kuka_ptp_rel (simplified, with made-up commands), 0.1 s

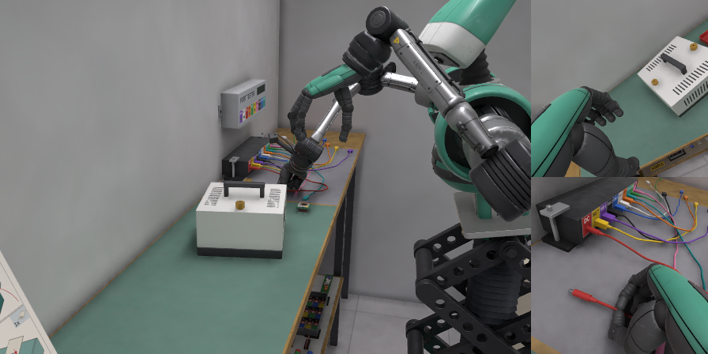R joints 114 29 -128 102 -121 86 -5, 572 -192 -3, 45 4 -89, 8 -100 0, 0, tips 18 37 106, 20 51 108, 6 44 67, -10 42 60, -21 41 54. L joints -30 85 87 131 95 -97 36, 373 332 308, 0 0 -100, -100 0 0, 61, tips 15 -9 125, 21 -85 126, 4 -85 125, -12 -86 122, -27 -87 110. Torso joints 185. Base. Camera 247 1326 538, 22 -93 -30, -97 -23 1

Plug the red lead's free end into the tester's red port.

R: GRIP(6.4)
R: SET_thumb({thumb_x -0.5, thumb_y -3.5, thumb_z 1.5})
R: SET_index({index_x -0.7, index_y 4.9, index_z 0.5})
R: SET_middle({middle_x 0.0, middle_y -0.6, middle_z 1.3})
L: GRIP(60.7)
